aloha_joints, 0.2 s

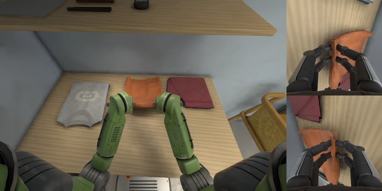R joints -20 -32 55 100 131 117 -22, 474 -101 94, 49 0 -87, -87 0 -49, 3, tips 18 -11 144, 18 8 143, -18 9 143, -18 -10 144. L joints -22 -21 40 108 126 124 -26, 475 87 94, 49 0 -87, 87 0 49, 3, tips 19 10 144, 18 -10 144, -18 -9 144, -18 9 143. Torso joints 655. Base. Head 0 54. Camera 105 0 711, 58 0 -81, 0 -100 0
[-0.387, -0.373, 0.705, 1.893, 2.198, 2.164, -0.450, 0.03, 0.019, 0.010, 0.144, 0.018, -0.010, 0.144, -0.018, -0.009, 0.144, -0.018, 0.009, 0.143, -0.345, -0.550, 0.953, 1.745, 2.292, 2.037, -0.391, 0.02, 0.018, -0.011, 0.144, 0.018, 0.008, 0.143, -0.018, 0.009, 0.143, -0.018, -0.010, 0.144, 0.655, 0.000, 0.000, 0.000, -0.001, 0.950]

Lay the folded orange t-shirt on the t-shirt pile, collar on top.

[-0.387, -0.377, 0.729, 1.888, 2.178, 2.200, -0.474, 0.00, 0.019, -0.018, 0.126, 0.018, 0.030, 0.115, -0.018, 0.030, 0.114, -0.018, -0.030, 0.114, -0.344, -0.551, 0.977, 1.736, 2.276, 2.072, -0.414, 0.00, 0.018, 0.019, 0.125, 0.018, -0.030, 0.115, -0.018, -0.030, 0.114, -0.018, 0.031, 0.114, 0.655, 0.000, 0.000, 0.000, -0.001, 0.949]
